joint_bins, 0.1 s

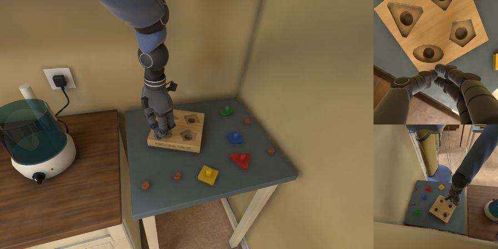R joints 96 5 124 107 55 -4 21, 529 -658 83, 0 0 -100, -76 65 0, 0, tips 0 -7 177, 15 7 178, -15 7 178. Torso joints 857. Base. Camera 431 -177 551, 1 -75 -67, -100 -5 5

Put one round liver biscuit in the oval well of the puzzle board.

130 127 126 130 129 129 127 0 128 126 128 128 129 127 128 130 128 128 128 128 128
